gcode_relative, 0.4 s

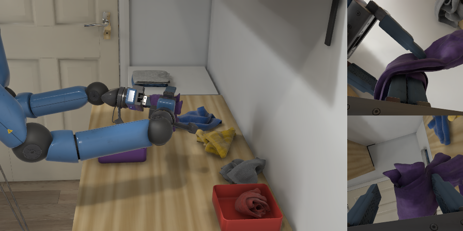R 639 97 1041, 23 97 -8, -10 -6 -99, 86. L 631 109 1031, 97 -23 -9, 13 79 -59, 6. Base. Camera 501 -1135 1590, 11 90 -43, 99 -11 3

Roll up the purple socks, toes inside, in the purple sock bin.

T1 G91 G1 X16.9 Y15.2 Z-0.5 A0.0 B0.0 C0.0 S83.2
T2 G91 G1 X0.7 Y-0.7 Z0.5 A-9.9 B2.2 C1.2 S4.1
